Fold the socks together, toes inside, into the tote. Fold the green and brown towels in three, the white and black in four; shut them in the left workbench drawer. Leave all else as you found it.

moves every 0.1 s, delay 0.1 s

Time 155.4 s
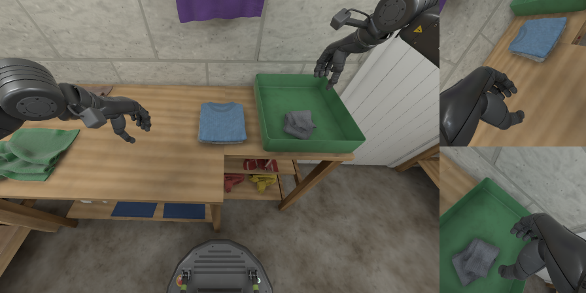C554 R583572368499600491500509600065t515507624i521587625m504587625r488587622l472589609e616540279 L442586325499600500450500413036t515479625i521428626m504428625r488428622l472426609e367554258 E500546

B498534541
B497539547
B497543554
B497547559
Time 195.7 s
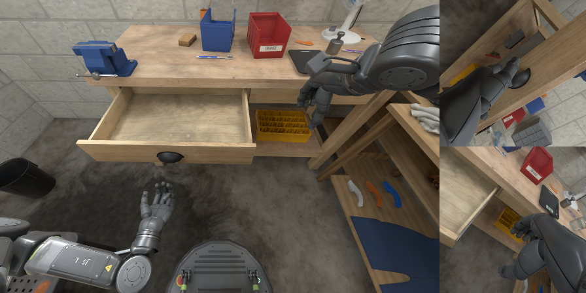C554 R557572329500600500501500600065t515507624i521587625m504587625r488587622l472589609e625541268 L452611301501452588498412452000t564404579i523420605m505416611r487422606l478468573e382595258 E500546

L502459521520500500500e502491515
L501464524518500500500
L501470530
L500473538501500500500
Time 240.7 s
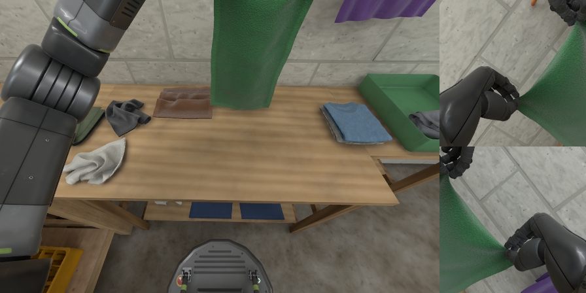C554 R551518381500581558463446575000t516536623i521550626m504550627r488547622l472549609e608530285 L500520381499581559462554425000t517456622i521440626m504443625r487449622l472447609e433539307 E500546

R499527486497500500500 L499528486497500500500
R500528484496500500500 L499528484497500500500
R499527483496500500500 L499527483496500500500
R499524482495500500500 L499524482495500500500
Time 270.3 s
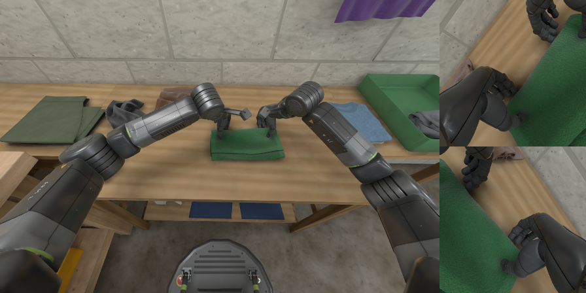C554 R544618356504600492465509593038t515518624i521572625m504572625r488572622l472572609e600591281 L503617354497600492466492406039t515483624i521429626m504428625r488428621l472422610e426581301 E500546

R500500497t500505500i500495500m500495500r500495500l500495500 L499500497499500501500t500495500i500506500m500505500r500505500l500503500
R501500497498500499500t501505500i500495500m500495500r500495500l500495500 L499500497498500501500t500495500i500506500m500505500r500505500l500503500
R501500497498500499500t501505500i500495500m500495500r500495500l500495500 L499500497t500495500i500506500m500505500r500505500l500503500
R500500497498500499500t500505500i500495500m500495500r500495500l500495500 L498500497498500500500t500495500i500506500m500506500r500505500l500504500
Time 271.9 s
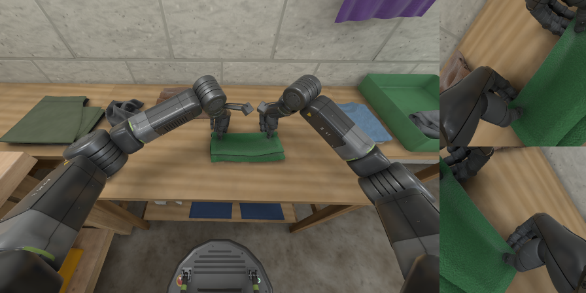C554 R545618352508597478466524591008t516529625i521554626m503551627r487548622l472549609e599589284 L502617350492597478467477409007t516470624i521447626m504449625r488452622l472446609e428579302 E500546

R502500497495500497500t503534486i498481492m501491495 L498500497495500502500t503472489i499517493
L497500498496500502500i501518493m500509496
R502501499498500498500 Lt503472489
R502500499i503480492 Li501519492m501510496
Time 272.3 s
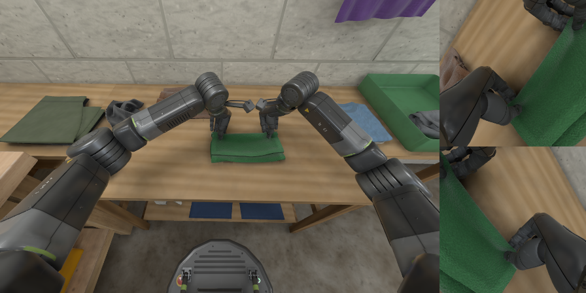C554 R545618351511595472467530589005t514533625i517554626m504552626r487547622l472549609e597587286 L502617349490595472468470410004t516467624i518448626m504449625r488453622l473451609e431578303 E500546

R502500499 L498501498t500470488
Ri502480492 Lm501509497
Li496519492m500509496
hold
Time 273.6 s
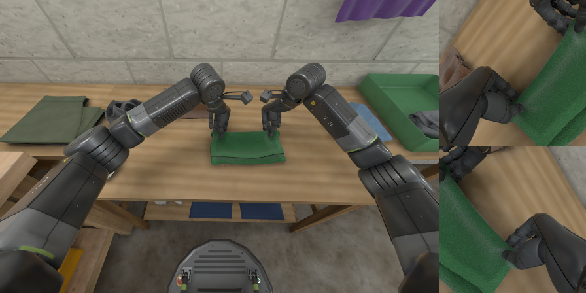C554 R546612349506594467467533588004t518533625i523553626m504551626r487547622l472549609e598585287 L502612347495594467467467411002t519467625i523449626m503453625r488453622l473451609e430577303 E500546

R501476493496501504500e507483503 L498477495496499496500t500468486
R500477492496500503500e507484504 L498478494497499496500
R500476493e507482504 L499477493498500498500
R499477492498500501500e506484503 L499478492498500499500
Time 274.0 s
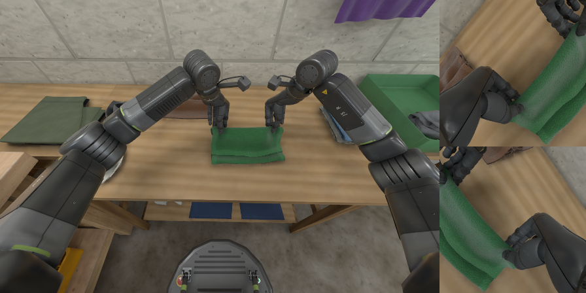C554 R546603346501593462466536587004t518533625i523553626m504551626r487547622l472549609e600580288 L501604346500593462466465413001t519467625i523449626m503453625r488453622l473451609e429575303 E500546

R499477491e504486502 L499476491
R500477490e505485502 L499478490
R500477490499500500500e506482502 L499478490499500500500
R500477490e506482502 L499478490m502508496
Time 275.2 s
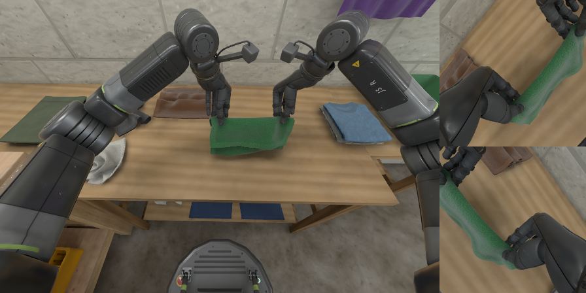C554 R546585338500591460466538586004t518533625i523553626m504551626r487547622l472549609e606564289 L501585337500591459466461414002t519467625i523449626m505453625r488453622l473451609e427563306 E500546

hold
hold
hold
hold
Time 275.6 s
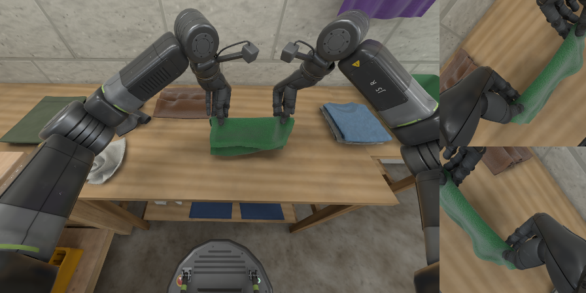C554 R546585338500591460466538586004t518533625i523553626m504551626r487547622l472549609e606564289 L501585337500591459466461414002t519467625i523449626m505453625r488453622l473451609e427563306 E500546

hold
hold
hold
hold
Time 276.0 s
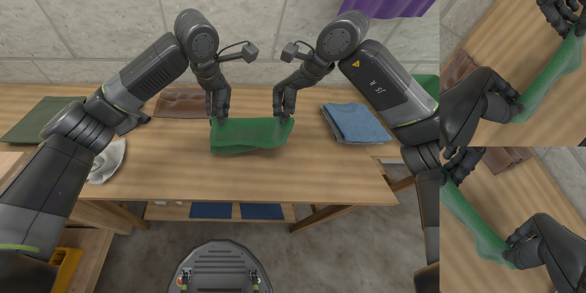C554 R546585338500591460466538586004t518533625i523553626m504551626r487547622l472549609e606564289 L502585337500591459466461414002t519467625i523449626m505453625r488453622l473451609e427563306 E500546

hold
hold
hold
hold
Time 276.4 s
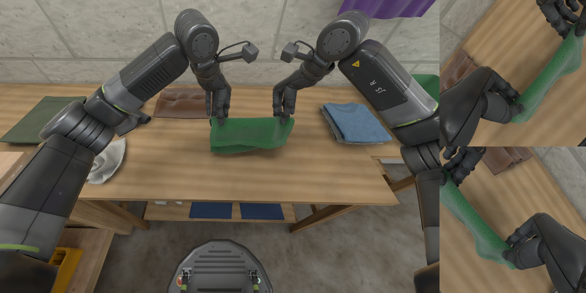C554 R546585338500591460466538586004t518533625i523553626m504551626r487547622l472549609e606564289 L502585337500591459466461414002t519467625i523449626m505453625r488453622l473451609e427563306 E500546

hold
hold
hold
hold
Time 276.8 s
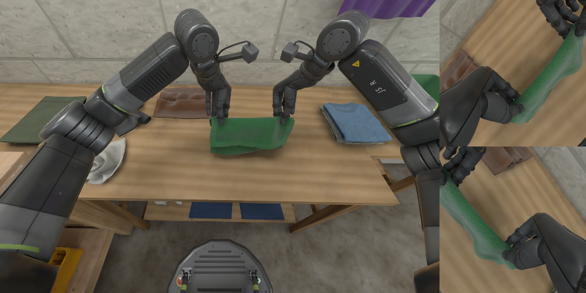C554 R546585338500591460466538586004t518533625i523553626m504551626r487547622l472549609e606564289 L502585337500591459466461414002t519467625i523449626m505453625r488453622l473451609e427563306 E500546

hold
hold
hold
hold
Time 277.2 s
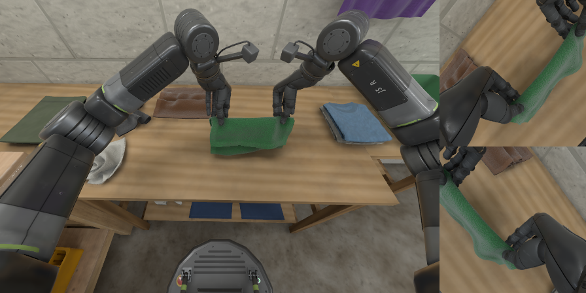C554 R546585338500591460466538586004t518533625i523553626m504551626r487547622l472549609e606564289 L502585337500591459466461414002t519467625i523449626m505453625r488453622l473451609e427563306 E500546

hold
hold
hold
hold
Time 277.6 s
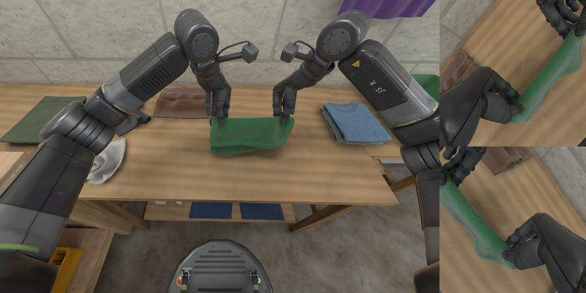C554 R546585338500591460466538586004t518533625i523553626m504551626r487547622l472549609e606564289 L502585337500591459466461414002t519467625i523449626m505453625r488453622l473451609e427563306 E500546

hold
hold
hold
hold
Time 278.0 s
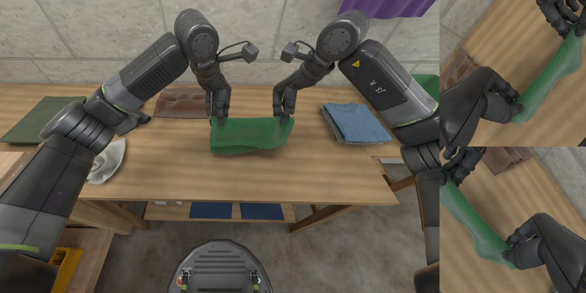C554 R546585338500591460466538586004t518533625i523553626m504551626r487547622l472549609e606564289 L502585337500591459466461414002t519467625i523449626m505453625r488453622l473451609e427563306 E500546

hold
hold
hold
hold
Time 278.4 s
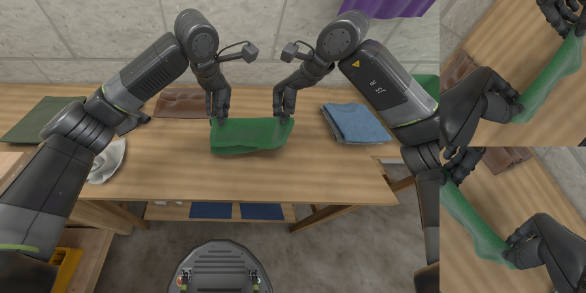C554 R546585338500591460466538586004t518533625i523553626m504551626r487547622l472549609e606564289 L502585337500591459466461414002t519467625i523449626m505453625r488453622l473451609e427563306 E500546

hold
R498494496 L497494496
R495489493e501490501 L495489493e493490500
R492481490e501483502 L492482489501499500500e488482499
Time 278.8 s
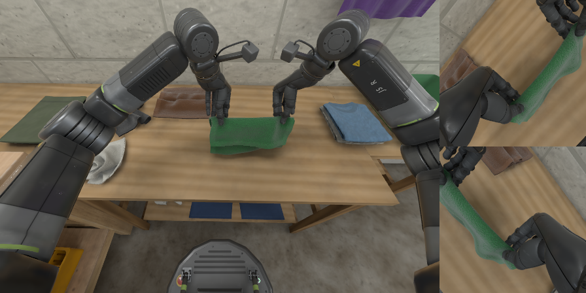C554 R545584338500591459466538586004t518533625i523553626m504551626r487547622l472549609e606564288 L501584337500591459466461414002t519467625i523449626m505453625r488453622l473451609e427563306 E500546

R491478488e500482503 L490478487e487481499
R490476486e500481503 L490475486e487480499
R490476485e500479503 L489476486e486478498
R490475486e499479503 L490476486e485474496
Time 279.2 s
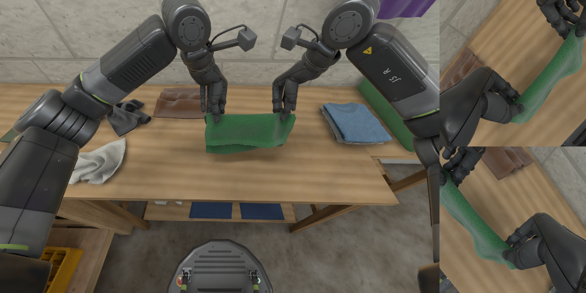C554 R542576333500591460466538586004t518533625i523553626m504551626r487547622l472549609e607558289 L498576332500591460467462414002t519467625i523449626m505453626r488453622l473451609e422556306 E500546

R490476487e498480502 L490476486500500499500e485474495
R491480489e498483502 L492480488e489481496
R494485491e499486501 L494485491
Re500492500 L496492495
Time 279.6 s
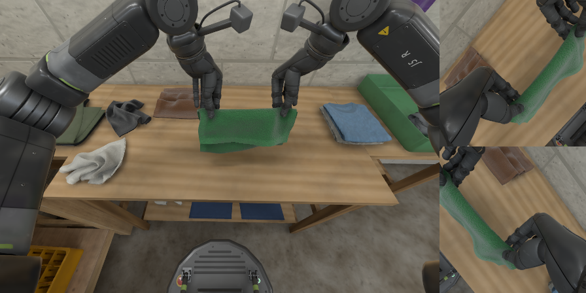C554 R539568329500592460466538586004t518533625i523553626m504551626r487547622l472549609e607550290 L495568328501592460466462414002t519467625i523449626m505453626r488453622l473451609e417547305 E500546

R499496498 L498496498
hold
hold
hold
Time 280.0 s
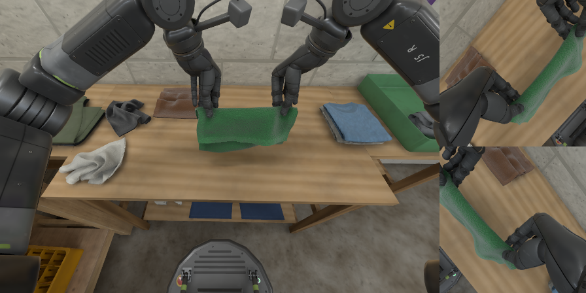C554 R538567328500591460466538586004t518533625i523553626m504551626r487547622l472549609e607548290 L494567327501591460466462414002t519467625i523449626m505453626r488453622l473451609e416546304 E500546

B499500501
B495500508
B488499519
B479497532
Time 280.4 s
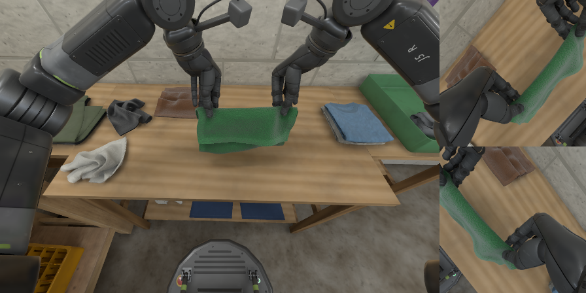C554 R538567328500591459466538586004t518533625i523553626m504551626r487547622l472549609e607548289 L494567327501591459466462414002t519467625i523449626m505453626r488453622l473451609e417546305 E500546

B471496544
R499497496500499500500 B465495555
B459494565
B455493572
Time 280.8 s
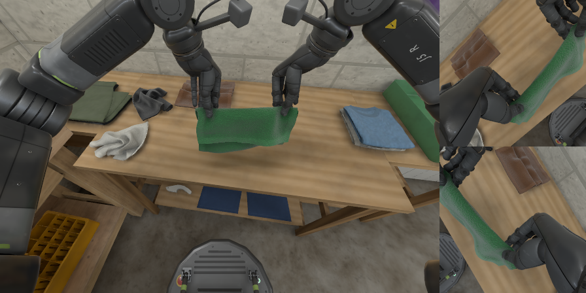C554 R538567328500591459465538586004t518533625i523553626m504550626r487547622l472549609e609548289 L494567327501591460466462414002t519467625i523449626m505453626r488453622l473451609e418546308 E500546

Lm500509495 B452492576
B450491580
R501500499 B448491583
Rt500533486 B449491581
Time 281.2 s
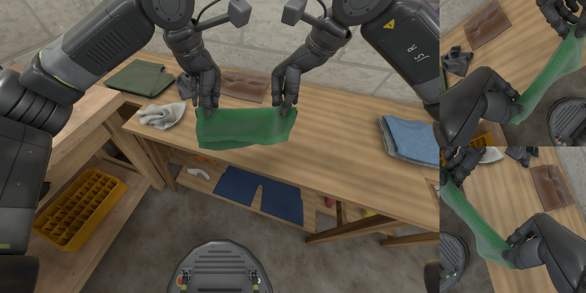C554 R538567328501591459465539585003t519533625i523553626m504550625r487547622l472549609e609548289 L494567327501591460466462414002t518467625i523449626m504453626r488453622l473451609e419546309 E500546

B450492579
B453492574
Rm500492496 B458493567
Rt499533486 B462494561
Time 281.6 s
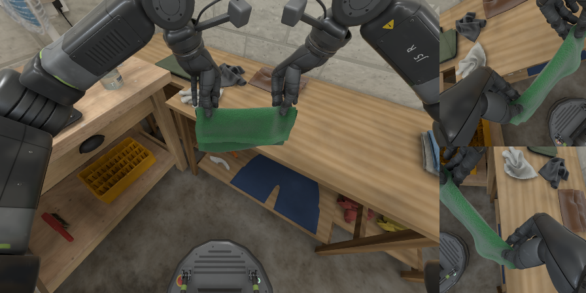C554 R538567329501591459465538586003t520534625i523553627m504550625r487547622l472549609e609548290 L494567327501591460466462414002t517467625i523449626m503452626r488453622l473451609e419546309 E500546

Ri496480491 B469496549
B475497539
B483498526
Ri497479491 B492499514
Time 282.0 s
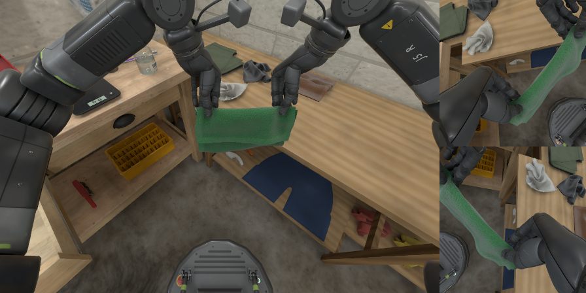C553 R538567329501591459465538585003t520534625i522553627m503549625r487547622l472549609e608548291 L494567328501592460466462414002t517467625i523449626m503452626r488453622l473451609e417546307 E500546

B497502507
Rt499533486 B498508511
B495517522
Rm502493496 B491526534
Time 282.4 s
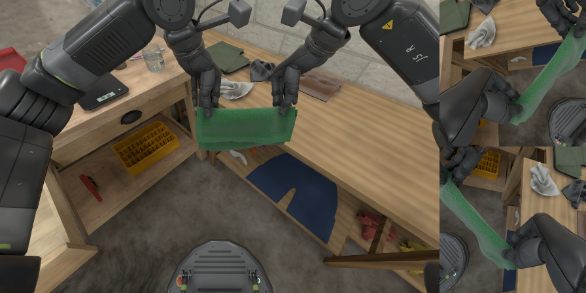C554 R538568329500591459465538585002t519534625i521554627m503549625r487547622l472549609e607548289 L494568327500591459466462414002t517467625i523449626m503452626r488453622l473451609e417546305 E500546

B487534545
B484541555
B482547564
Rm500492496 B480552571
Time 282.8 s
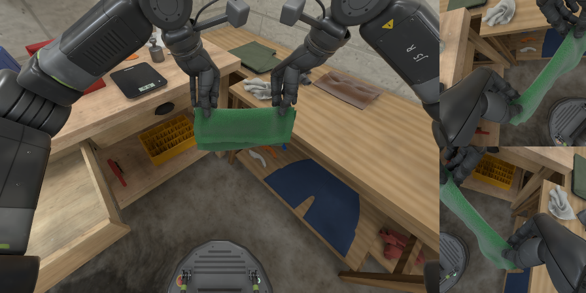C554 R537567328500591459465538585002t520534625i521554627m505549625r487547622l472549609e610548288 L494567327501591460466462414002t516467625i523449626m503452626r488453622l473451609e420546306 E500546

B477556577
B476558580
B475560582
B475562584
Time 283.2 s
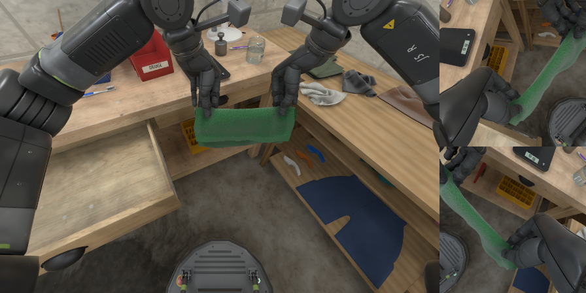C554 R538567328500591459465538585002t521535625i521554627m504548625r487547622l472549609e612548287 L494567327501591459466462414002t516467625i523449626m503451626r488453622l473451609e422546307 E500546

B476560582
B477558580
B477555576
B480550569
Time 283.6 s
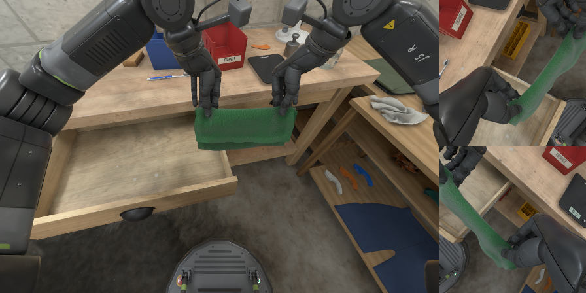C554 R538567328501591459465539585001t521535625i521554627m504548625r487547622l472549609e612548287 L494567327501591459466462414002t515467625i523449626m503451626r488453622l473451609e422546307 E500546

B482546562
B485539553
B488532543
B492524533
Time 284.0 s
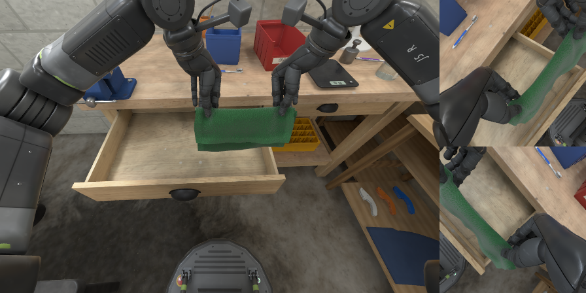C554 R538567328501591459465539585001t522535625i521554627m504548625r487547622l472549609e611548289 L495567327501591460466462414002t514467625i523449626m503451626r488453622l473451609e421546306 E500546

B495516521
B497507510
hold
hold
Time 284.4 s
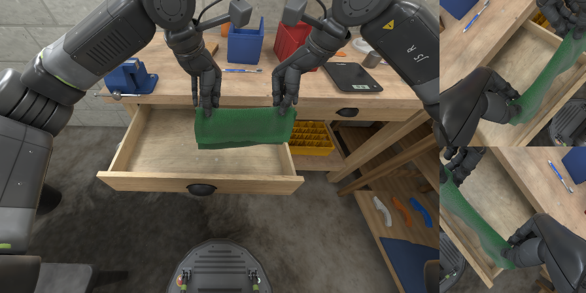C554 R539567328501591459465539585001t522535625i521554627m504548625r487547622l472549609e608548290 L495567327501591460466462414002t514467625i523449626m503451626r488453622l473451609e418546304 E500546

hold
hold
hold
hold
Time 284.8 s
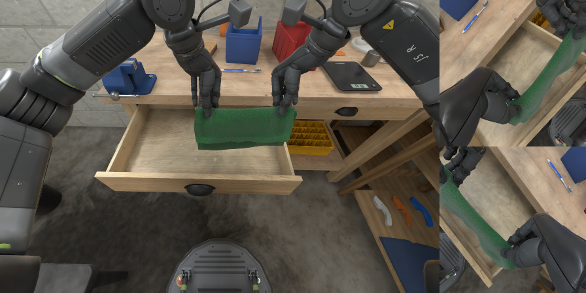C554 R538567328500591459465538585001t522535625i521554627m504548625r487547622l472549609e607548290 L494567327501591459466462414002t514467625i523449626m503451626r488453622l473451609e416546304 E500546

L500499499
hold
L500499499
hold
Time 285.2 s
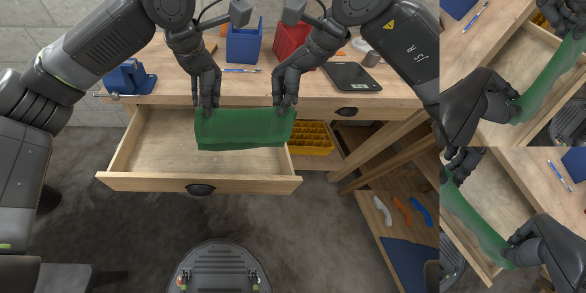C554 R538567328500591459465538585001t522535625i521554627m504548625r487547622l472549609e607548290 L495567327501591460466462414002t514467625i523449626m503451626r488453622l473451609e416546304 E500546

hold
hold
hold
hold
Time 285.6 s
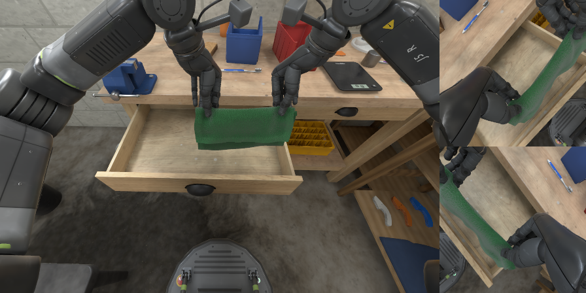C554 R538567328500591459465538585001t522535625i521554627m504548625r487547622l472549609e607548290 L495567327501591460466462414002t514467625i523449626m503451626r488453622l473451609e417546304 E500546

hold
hold
hold
hold
